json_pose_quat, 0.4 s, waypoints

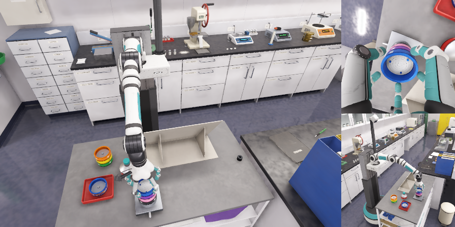R 811 -54 156, 8 5 -100, -82 57 -4, 98, tips 0 -56 146, 54 -16 146, 34 47 146, -33 46 147, -53 -16 146. Base. Camera 1287 -45 943, -75 17 -64, 23 97 -1
{"arm": {"position": [0.811, -0.054, 0.156], "rotation": [0.048, -0.462, 0.886, 0.004], "gripper": 0.098, "thumb": [0.000, -0.056, 0.146], "index": [0.054, -0.016, 0.146], "middle": [0.034, 0.047, 0.146], "ring": [-0.033, 0.046, 0.147], "little": [-0.053, -0.016, 0.146]}, "base": [0.000, 0.000, 0.000]}

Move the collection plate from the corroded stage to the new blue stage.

{"arm": {"position": [0.802, -0.069, 0.199], "rotation": [0.048, -0.439, 0.897, 0.002], "gripper": 0.101, "thumb": [0.000, -0.059, 0.146], "index": [0.056, -0.018, 0.146], "middle": [0.035, 0.048, 0.146], "ring": [-0.035, 0.047, 0.146], "little": [-0.056, -0.018, 0.146]}}
